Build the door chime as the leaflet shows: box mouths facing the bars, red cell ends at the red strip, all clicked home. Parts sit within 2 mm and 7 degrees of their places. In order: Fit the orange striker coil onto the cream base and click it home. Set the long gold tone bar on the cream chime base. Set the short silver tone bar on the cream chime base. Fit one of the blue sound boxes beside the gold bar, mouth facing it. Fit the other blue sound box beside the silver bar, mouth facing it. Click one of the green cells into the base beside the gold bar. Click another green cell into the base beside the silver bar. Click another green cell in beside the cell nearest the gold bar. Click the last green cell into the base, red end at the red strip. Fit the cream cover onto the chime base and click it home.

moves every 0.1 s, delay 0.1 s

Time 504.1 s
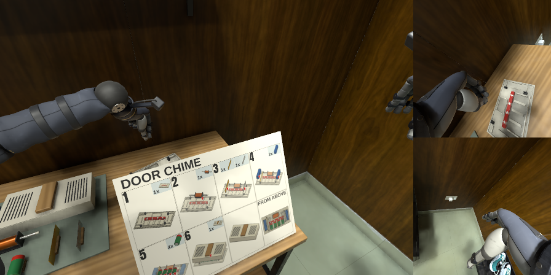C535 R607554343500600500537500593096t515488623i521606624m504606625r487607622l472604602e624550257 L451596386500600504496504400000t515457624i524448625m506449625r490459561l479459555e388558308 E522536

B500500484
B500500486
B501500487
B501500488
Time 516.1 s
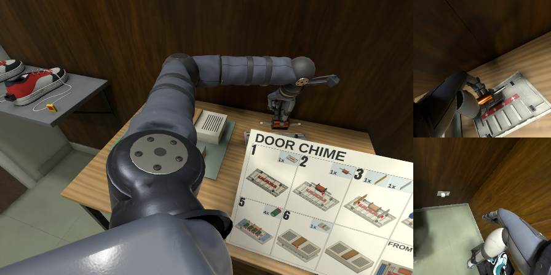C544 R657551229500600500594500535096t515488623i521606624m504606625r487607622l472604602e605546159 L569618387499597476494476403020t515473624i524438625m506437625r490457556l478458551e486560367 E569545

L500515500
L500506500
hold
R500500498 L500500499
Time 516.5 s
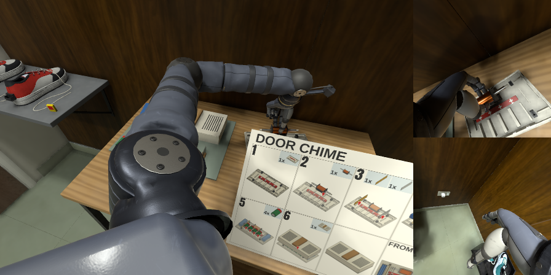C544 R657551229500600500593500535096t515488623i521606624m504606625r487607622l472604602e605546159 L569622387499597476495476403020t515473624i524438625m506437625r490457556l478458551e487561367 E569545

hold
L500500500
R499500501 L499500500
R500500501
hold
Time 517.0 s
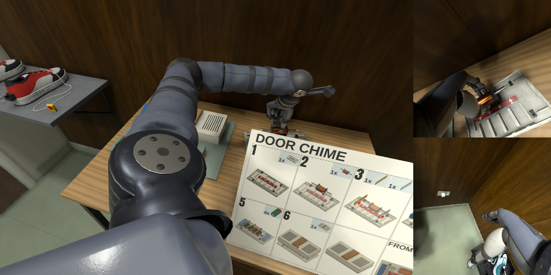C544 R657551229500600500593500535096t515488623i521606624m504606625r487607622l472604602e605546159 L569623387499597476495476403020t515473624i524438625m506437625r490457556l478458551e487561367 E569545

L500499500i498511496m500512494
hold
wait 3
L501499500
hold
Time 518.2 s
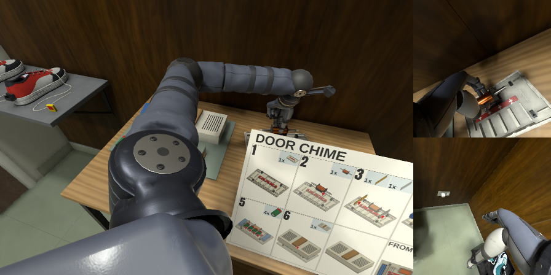C544 R657551229500600500593500535096t515488623i521606624m504606625r487607622l472604602e605546159 L569623387498597476495476403020t515473624i524438625m507438624r490457556l478458551e488562367 E569545

L502506504487499510500
L502504502491500506500
L500504500497500502500
L501502501
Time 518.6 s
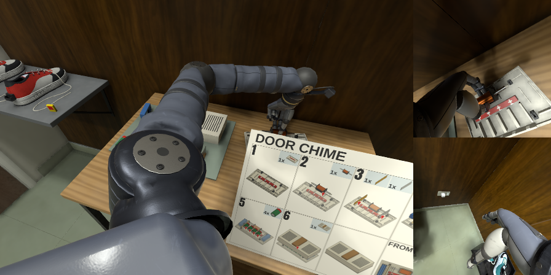C544 R657551229500600500593500535096t515488623i521606624m504606625r487607622l472604602e605546159 L570627387488592464499463407020t515473624i524438625m507438624r490457556l478458551e495563366 E569545

L503501503501500499500
L502501501504500497500
R500500499 L500501498507500496500
L498502496508500495500
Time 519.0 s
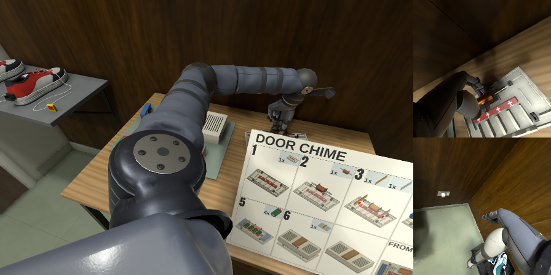C544 R657551229500600500593500535096t515488623i521606624m504606625r487607622l472604602e605546159 L570628388490594467499467406020t515473624i524438625m507438624r490457556l478458551e494564366 E569545

L497502496508500494500
L497502497505500496500
L498502498
hold
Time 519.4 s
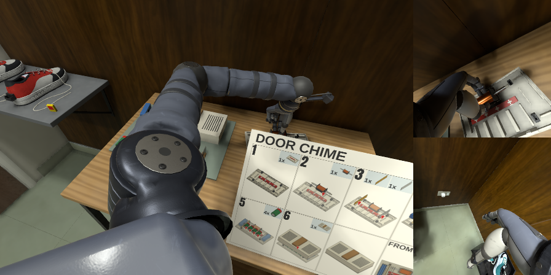C544 R657551229500600500593500536096t515488623i521606624m504606625r487607622l472604602e605546159 L570628387496597476497476403020t515473624i524438625m507438624r490457556l478458551e491564367 E569545

hold
R500500500 L499502499
hold
Lt502482495i499508498m499510496
Lt500494499i500503500m499503499
L499503499t500501500i500499500m500499500
L499502499t500502500i500498500m500498500
Lt500503500i500497500m501497500
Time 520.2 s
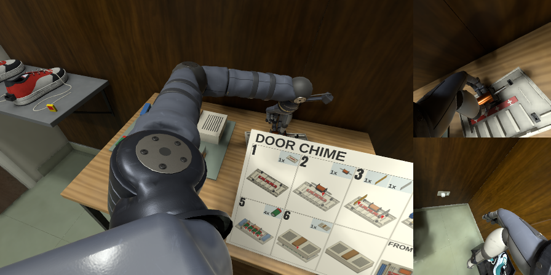C544 R657551229500600500594500535096t515488623i521606624m504606625r487607622l472604602e605546159 L570629387497597476497476403022t515474624i524437625m507436625r490457556l478458551e490564367 E569545

L499500499m500498500
L500498498
L500497498
L500495499
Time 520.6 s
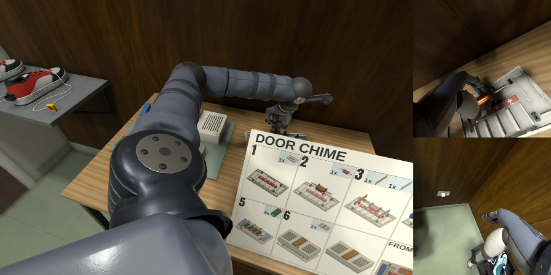C544 R657551229500600500593500535096t515488623i521606624m504606625r487607622l472604602e605546159 L569629386496597476497475403028t515477624i524434626m507433625r490457556l478458551e490564367 E569545

L500489500i499500499
L501484498501500500500
L501487492508501499500m500500499
L500493486514502498500t500499500i500498500m500499500r500502503l500501501
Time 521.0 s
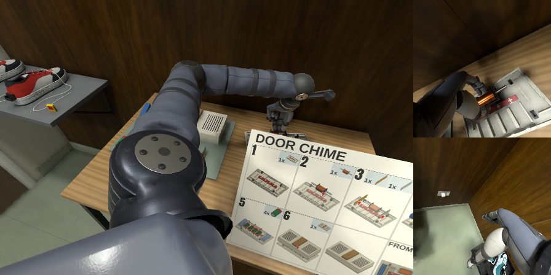C544 R657551229500600500593500535096t515488623i521606624m504606625r487607622l472604602e605546159 L569625386496597476497476403028t515477624i523434625m507433625r490457556l478458551e490563367 E569545

L499497484516502497500m500498501r500502506l501502505
L499498486515501497500r500501505l500501504e499499500
L499501492t500499500r500500503l501501506e501499500
L500504498502500500500r500500502e501500500
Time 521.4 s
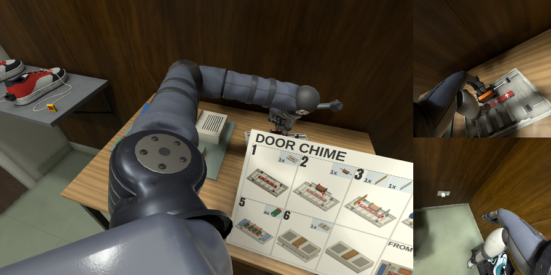C544 R657551229500600500593500535096t515488623i521606624m504606625r487607622l472604602e605546159 L569623381500600498494498400029t515476624i523432625m507432625r490459561l478460555e488563367 E569545

L500508500i500500501r500500502l501501504
L500510500500500500500r500500502l500500502
L500511499r500500502l500500501
L500514499i501499500m499499500r500500502
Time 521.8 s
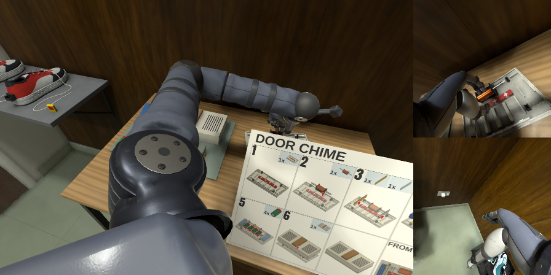C544 R657551229500600500593500535096t515488623i521606624m504606625r487607622l472604602e605546159 L570624381501600501494501400028t515475624i523432625m507432625r490459564l479461559e489563367 E569545

L500516499i501498500m499498500
L500515499m499498501
L500507498
L500499498i501497502m500497502
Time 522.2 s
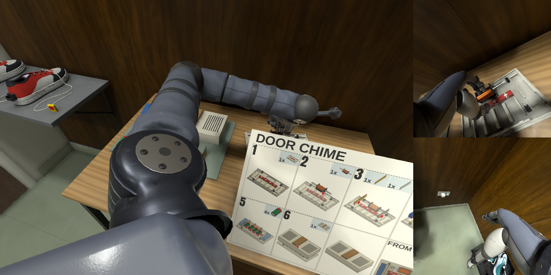C544 R657551229500600500593500535096t515488623i521606624m504606625r487607622l472604602e606547159 L570625382502600502495502400028t515475624i523432624m506433624r490459565l479461559e489563368 E569545

L500490499i501498502
L500482500
L499480500i500501500m501500500
L499485500m500501499
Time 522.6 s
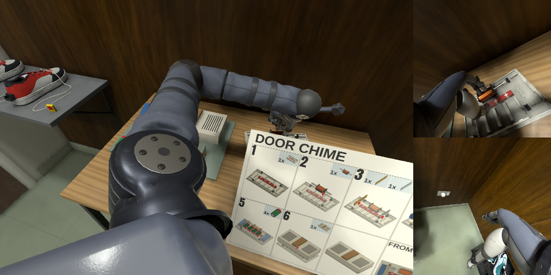C544 R657551229500600500593500535096t515488623i521606624m504606625r487607622l472604602e605546158 L569621380500600500494500400031t515475624i524429626m506430626r490459565l479461559e488562367 E569545

L499493500
Li500501499
hold
L500499500
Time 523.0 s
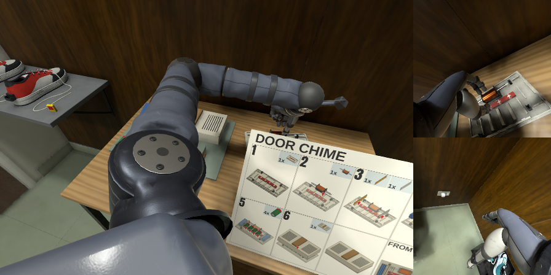C544 R657551229500600500593500535096t515488623i521606624m504606625r487607622l472604602e605546159 L569617380500600500494500400029t515475624i524431626m506431625r490459565l479461559e488561367 E569545

hold
Lt500504501i499494502m500504498
Lt499515502i497482503m499516487
Lt500527501i497471501m499525467
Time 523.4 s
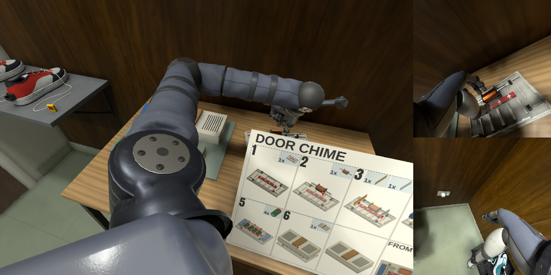C544 R657551229500600500593500535096t515488623i521606624m504606625r487607622l472604602e605546159 L569617380500600500494500400030t515476624i524430626m506432624r490459565l479461559e488561367 E569545

Lt500530498i493472497m500518462
Lt501522497i494482496m501507467
L501500500i495492497m501502485
Lm501501494
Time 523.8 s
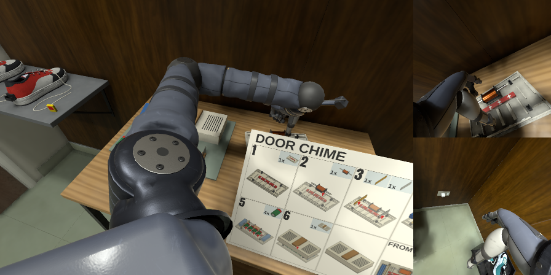C544 R657551229500600500593500535096t515488623i521606624m504606625r487607622l472604602e605546159 L569617380500600500494500400069t515510624i516396624m506456579r490459565l479461559e488561367 E569545

Lm500500497
L499499499t500497501i500504501
L495494498500503499500t500488501i500512502
L489488498500507499500t500485501i500512501m500500499
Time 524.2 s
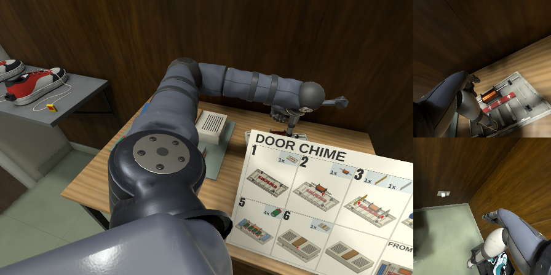C544 R657551229500600500594500535096t515488623i521606624m504606625r487607622l472604602e605546159 L569617380500600500494500400068t515510624i515397625m506456575r490459565l479461559e486561367 E569545

L473490496500515498500t500488500i500513500
L457495493500523496500t500490500i500512500
L444499490500530495500t500487500i500513500
L439500488499533495500t500487500i500513500e408468468
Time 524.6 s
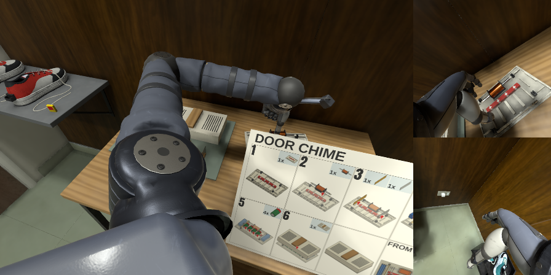C544 R657552229500600500593500535096t515488623i521606624m504606625r487607622l472604602e605546159 L559613379503600500473501404045t516495625i515413625m506457574r490459565l479461559e470556366 E569545

L438500487498535495500t500489500i500512500e415467456
L442500487497534495500t500491500i500512500
L454500491497527495500t500491500i500505500
L466500495497519497500t500492500i500505500
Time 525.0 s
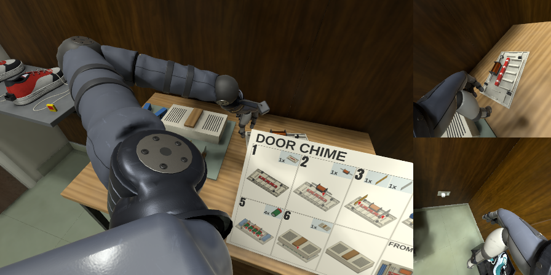C544 R657551229500600500593500536096t515488623i521606624m504606625r487607622l472604602e605546159 L534613373509599494430502428023t515480625i515429625m506457574r490459565l479461559e435542350 E569545

L473500496498516498500t500496499i500507499
L474500497498515498500t500498500i500503500
L471500497498515498500t500493499i501506499e482501480
L469500496498516498500t500499500i500498500e474524477
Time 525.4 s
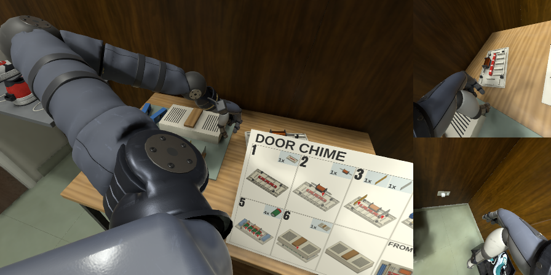C544 R657551229500600500593500535096t515488623i521606624m504606625r487607622l472604602e605546159 L520613371511599489414503449012t516473624i515435625m506457574r490459566l479461559e427532339 E569545

L469500494498518498500i499498500
L468500493497520498500t499503500
L461500492496524498500
L451501490495530498500
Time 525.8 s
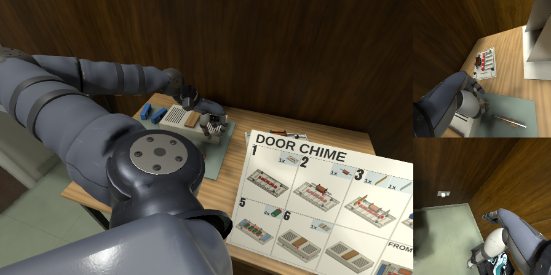C544 R657551229500600500593500535096t515488623i521606624m504606625r487607622l472604602e605547159 L505613368510598482403505476012t515472624i515434625m506457574r490459566l479461559e415546327 E569545

L450504490495531499500
L458507492496526500500
L474510496497516501500
L488512499498507501500
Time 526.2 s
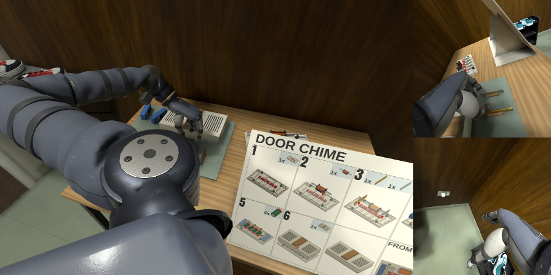C544 R657551229500600500593500535096t515488623i521606624m504606625r487607622l472604602e605547159 L487615365504597474401508512012t515473624i515434625m506457574r490459566l479461559e413552325 E569545

L497509500
hold
L500501500
hold
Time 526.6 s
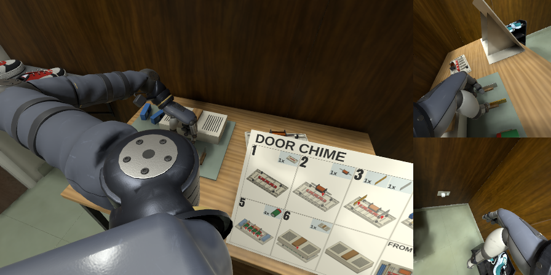C544 R657551229500600500593500535096t515488623i521606624m504606625r487607622l472604602e605547159 L484618364502596472402507518012t515473624i515434625m506457574r490459566l479461559e414553326 E569545

hold
L499506500t500499500i500501500
L498512500t500496500i500504500
L499515500
L500514500t500496500i500504500
